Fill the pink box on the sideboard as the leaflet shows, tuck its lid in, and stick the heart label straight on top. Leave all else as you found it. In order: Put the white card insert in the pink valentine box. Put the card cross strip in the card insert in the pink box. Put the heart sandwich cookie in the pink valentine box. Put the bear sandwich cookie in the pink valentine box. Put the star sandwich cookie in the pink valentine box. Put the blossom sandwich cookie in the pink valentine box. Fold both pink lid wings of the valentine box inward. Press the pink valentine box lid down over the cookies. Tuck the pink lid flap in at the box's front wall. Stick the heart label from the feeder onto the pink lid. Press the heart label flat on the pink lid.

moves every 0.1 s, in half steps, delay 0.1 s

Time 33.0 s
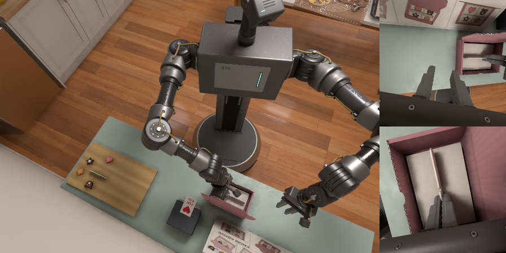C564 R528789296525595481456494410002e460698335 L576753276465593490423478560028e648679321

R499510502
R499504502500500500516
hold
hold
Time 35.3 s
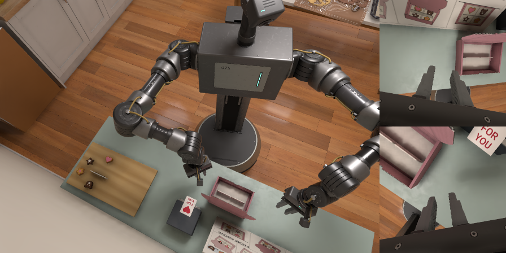C564 R492771317508599490404505473023e432683348 L576753276465593490423478560028e648679321

R381496519511566510500e446468543
R378496515510568511503e454468542
R380496510508566511500e456476541
R380496505506566512500e461488537
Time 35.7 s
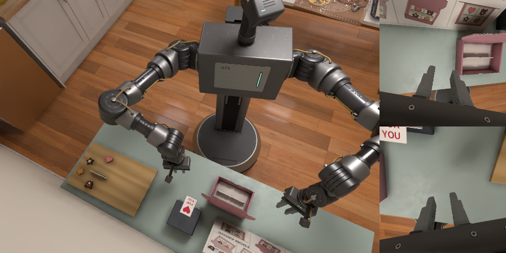C564 R468770321499600496402500520026e422677357 L576753276465593490423478560028e648679321

R379498503505568513500e464494534
R379500498504566515500e476486526
R378500495501566516500e479486526
R381498495499566517500e482494520
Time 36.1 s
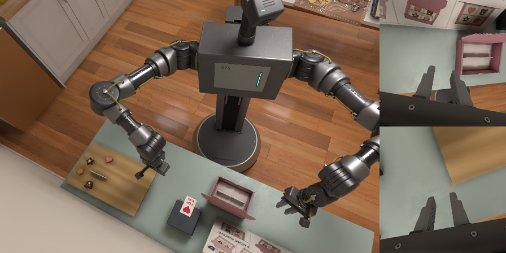C564 R446770322491600501419492558026e416675362 L576753276465593490423478560028e648679321

R379500494498566519500
R379500494496566518500
R379502494493566519500
R379502494492566521500
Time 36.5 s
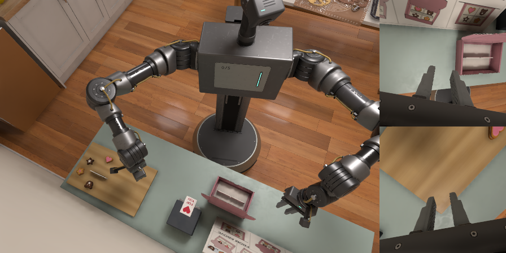C564 R419770321480598508461485591026e412677366 L576752276465593490423478560028e648679321

R380504496492564523500
R380506496490562522500
R379508498489562524500e503520493
R386514502488560525500
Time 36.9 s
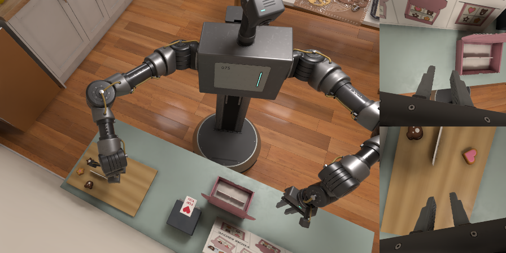C564 R394771320471595513508489599026e411681365 L576753276465593490423478560028e648679321

R408520503488552521500
R434524504490538517500
R463518504493520510500
R488508501497506505500
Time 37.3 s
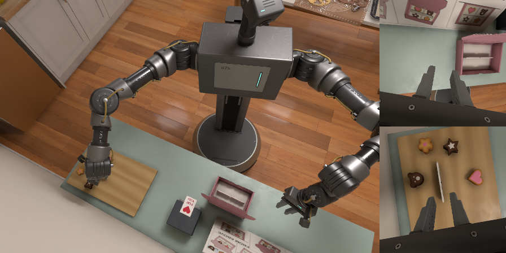C564 R377775321464592517541499591026e412687363 L576753276465593490423478560028e648679321

R500500500
hold
hold
R503518499
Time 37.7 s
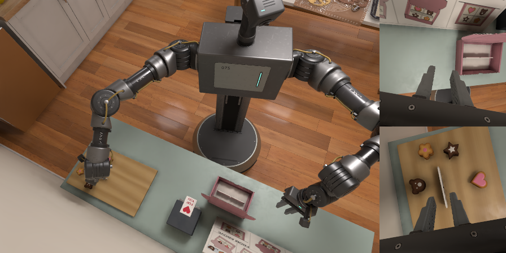C564 R376775321463591517542500591026e412687363 L576752276465593490423478560028e648679321

R504536497
R501550498
R497550501
R496544503
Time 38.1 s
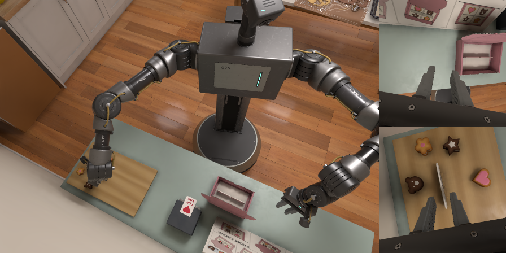C564 R376783321463591517542500591026e413693361 L576752276465593490423478560028e648679321

R497530501
R499516502
hold
hold
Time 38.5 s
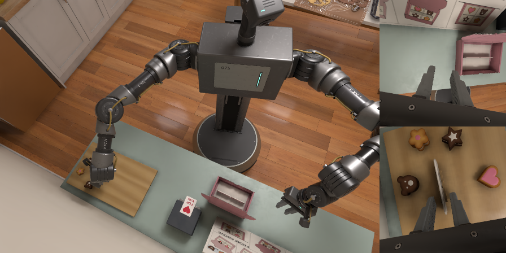C564 R376788321463591517542500591026e413696361 L576752276465593490423478560028e648679321

R500500500500500500474
hold
hold
hold
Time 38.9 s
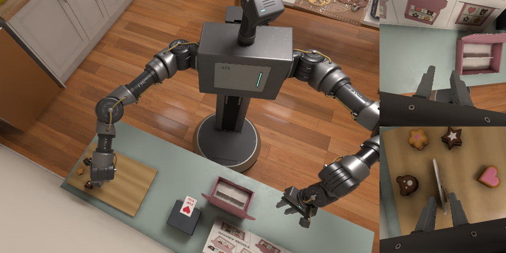C564 R376788321463591517542500591016e413696361 L576752276465593490423478560028e648679321

hold
hold
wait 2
R507472499
R521446497
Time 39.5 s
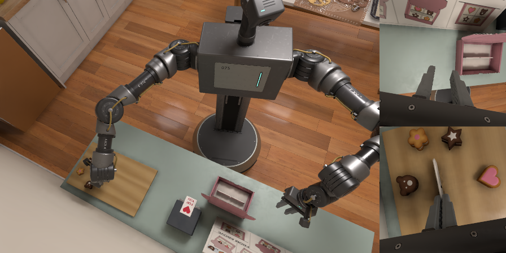C564 R376788321463591517542500591002e413695361 L576753276465593490423478560028e648679321

R554442493
R588458493501498498500e512458493
R609474490502490496500
R613482489501482494500e519462487
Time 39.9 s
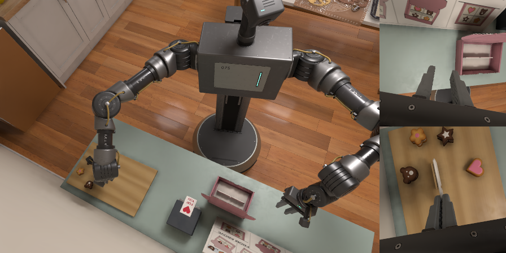C564 R389778320463591516540500591002e414686361 L576752276465593490423478560028e648679321

R617488491502474492500e518464491
R617492496502466492500e519470489
R616494497500464491500e519478487
R617494496500462491500
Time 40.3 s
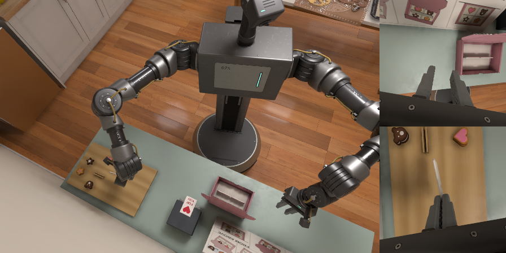C564 R412776318464593509521498598002e418680359 L576752276465593490423478560028e648679321

R619496497500462491500
R616498497501462494500
R617498500500462496500
R617498500500462496500e556478465
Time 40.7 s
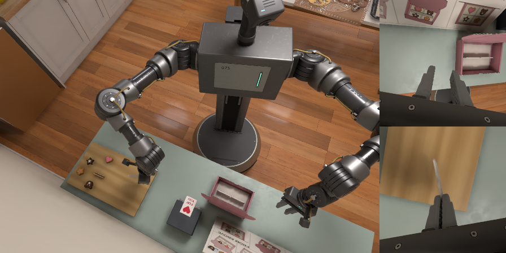C564 R436775317467595500495498600002e425678354 L576753276465593490423478560028e648679321

R616498502498462495500e565464466
R616496502499462497500
R616496502499462497500
R615496501498462499500
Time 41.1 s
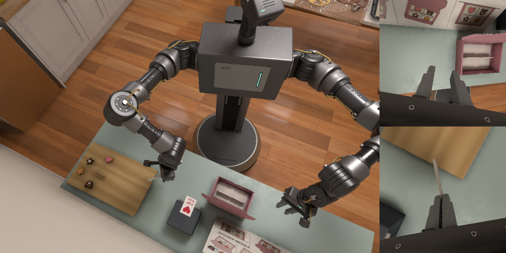C564 R460774317471595490468500595002e439673346 L576752276465593490423478560028e648679321

R615496501496462498500
R617496500497462501500e586494468
R616496497497462501500e595490472
R618494494496462503500
